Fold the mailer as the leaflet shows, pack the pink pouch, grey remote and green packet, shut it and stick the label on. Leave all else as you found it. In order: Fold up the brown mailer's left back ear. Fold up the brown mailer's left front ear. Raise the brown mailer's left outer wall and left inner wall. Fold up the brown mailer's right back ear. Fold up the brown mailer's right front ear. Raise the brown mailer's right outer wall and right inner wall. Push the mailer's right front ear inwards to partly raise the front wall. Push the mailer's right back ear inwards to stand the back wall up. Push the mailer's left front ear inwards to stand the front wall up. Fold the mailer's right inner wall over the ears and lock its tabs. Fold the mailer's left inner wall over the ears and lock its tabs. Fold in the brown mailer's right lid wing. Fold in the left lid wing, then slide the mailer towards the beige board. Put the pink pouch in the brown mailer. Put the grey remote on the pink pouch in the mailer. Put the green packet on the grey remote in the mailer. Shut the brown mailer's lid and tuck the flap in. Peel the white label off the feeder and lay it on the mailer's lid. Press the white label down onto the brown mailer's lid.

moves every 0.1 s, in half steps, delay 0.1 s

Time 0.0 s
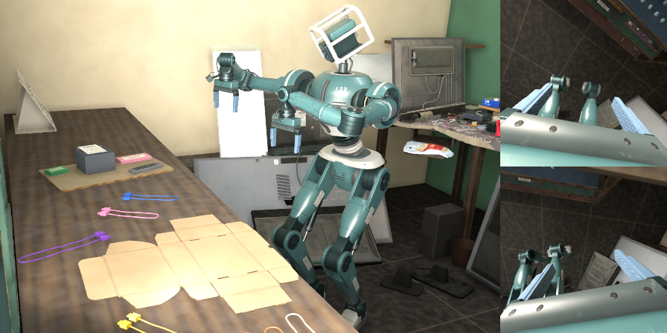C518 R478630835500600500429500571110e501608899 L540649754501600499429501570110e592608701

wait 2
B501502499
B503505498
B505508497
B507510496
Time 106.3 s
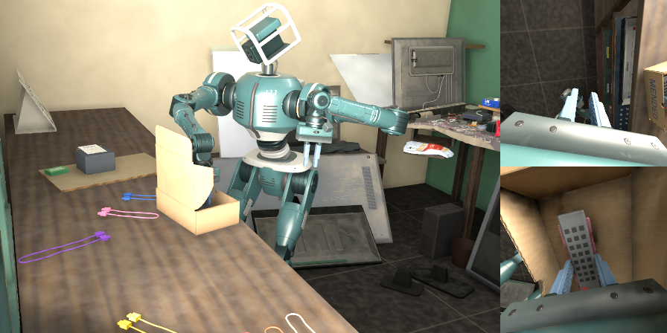C518 R465675659500600500420500440040e444606730 L555638670493599489401492490022e628606697

hold
hold
R500500500500500500534
hold
hold
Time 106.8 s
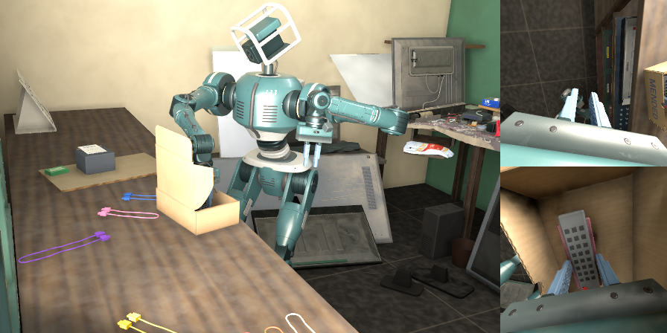C518 R465675659500600500420500440050e444606730 L555638670493599489401492490022e628606697

hold
hold
hold
R500478500
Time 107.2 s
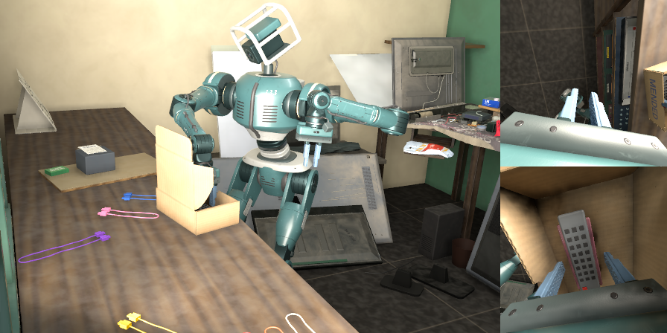C518 R465675659500600500420500440074e444606730 L555638670493599489401492490022e628606697

R500440500
R497406504
R494390514
R484406538e453438527
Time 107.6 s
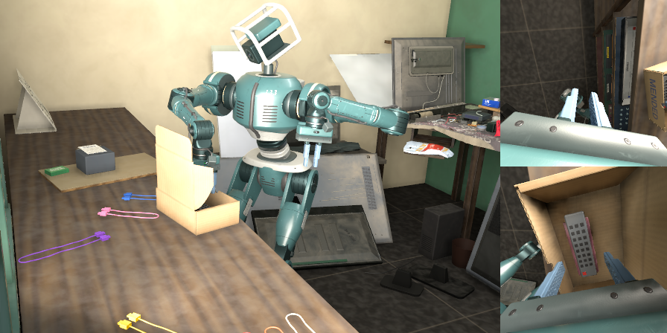C518 R464661660500600500420500440074e442601731 L555638670493599489401492490022e628606697

R471440572e418444551
R460468599e400458567
R455480610e399470579
R453484616e408476583
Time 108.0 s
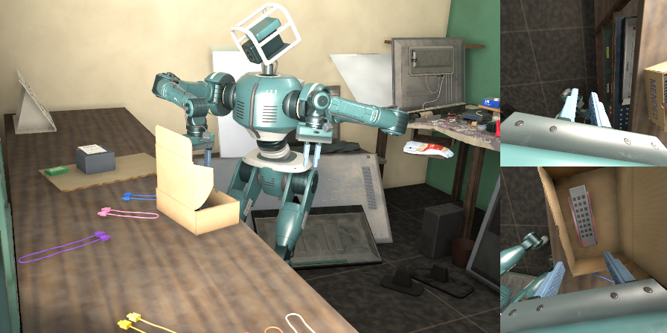C518 R458648676500600499420499440074e427589740 L555638670493599489401492490022e628606697

R451486617e417482590
R441490606500504500500e424490595
R418496585497516499500e432500598
R398500564493528499500e440508600
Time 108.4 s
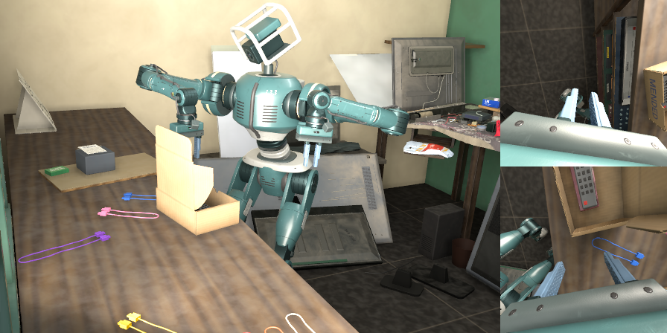C518 R447645699500600498419499441074e408585760 L555638670493599489401492490022e628606697

R388504549491536500500e449514600
R386506541491536500500e460518594
R384506537491536500500e468520589
R384506537491536500500e475522586
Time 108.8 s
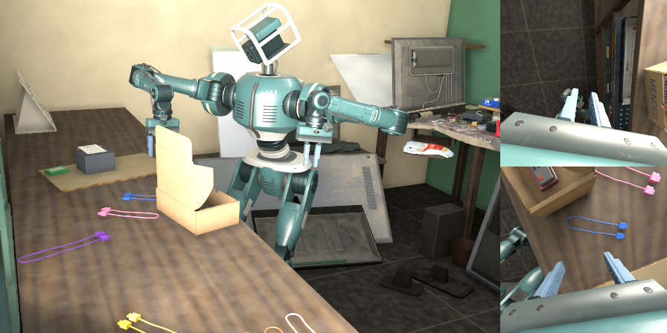C518 R423646710499600491407496464074e397588782 L555638670493599489401492490022e628606697

R384504537489536501500e483520582
R383504535489536501500e489518576
R381504536489536501500
R381504536489536501500
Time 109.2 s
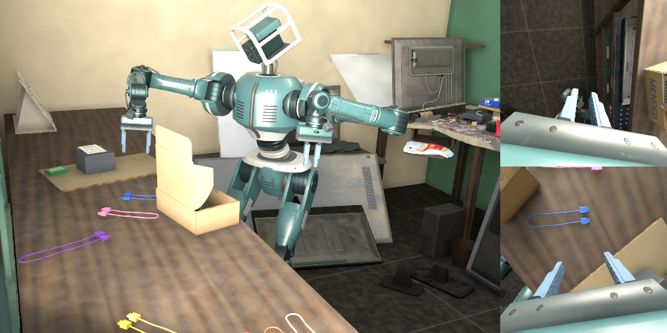C518 R397647718495599484401494491074e393592800 L555638670493599489401492490022e628606697

R384504537489536501500
R384504537489536501500
R381504536489536501500
R381504536489536501500e502508526
